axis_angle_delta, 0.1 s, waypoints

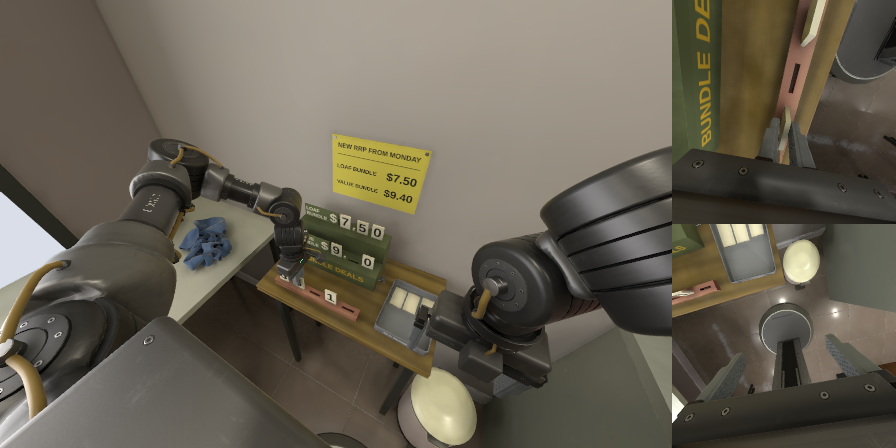R 313 -49 312, 0 0 -100, 0 -100 0, 110. L 448 369 65, 0 0 -100, -100 -4 0, 14. Base. Camera 124 42 680, 66 38 -65, 50 -87 0

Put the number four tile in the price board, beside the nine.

right position: -0.1 0.0 -0.1
left position: 0.0 0.0 0.1; rotation: -0.02 0.05 1.00 0.5; gripper: 0.6
base: 0.0 0.0 0.0
